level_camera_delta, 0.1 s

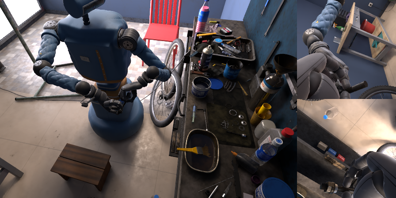R -133 763 584, 98 1 -18, 1 99 10, 0, tips 18 33 108, 25 56 109, 6 44 75, -13 40 66. L -127 789 643, -24 81 -53, 94 32 6, 0, tips 16 -36 107, 24 -52 109, 6 -45 63, -14 -43 56. Camera 876, 0 76 65, 100 0 0

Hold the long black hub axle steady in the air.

R500500500500500500499t500503500i500495500m500500500r500500500 L500500500500500500501t504486495i499518484m500500500r500500500
